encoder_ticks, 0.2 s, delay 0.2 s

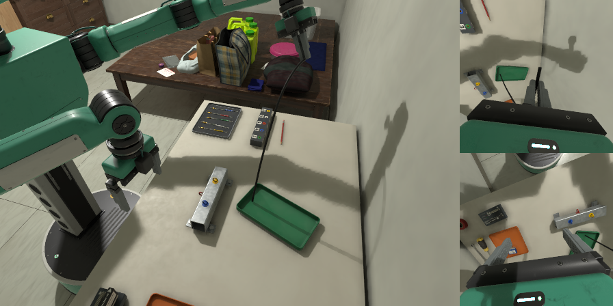R joints 105 32 -91 93 -77 96 -119, 606 -131 1090, 0 0 -100, 0 100 0, 110. L joints 110 38 -89 44 104 -78 -89, 835 412 1226, 50 -27 -82, 85 -3 52, 6. Torso joints 604. Camera 964 -413 1592, -30 65 -70, 91 42 0
3242,2412,1015,3103,1171,3146,699,110,3294,2483,1035,2544,3235,1162,1031,6,604

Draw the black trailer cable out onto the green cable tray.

3243,2412,1016,3103,1172,3146,700,110,3235,2447,988,2558,3171,1280,1053,0,604
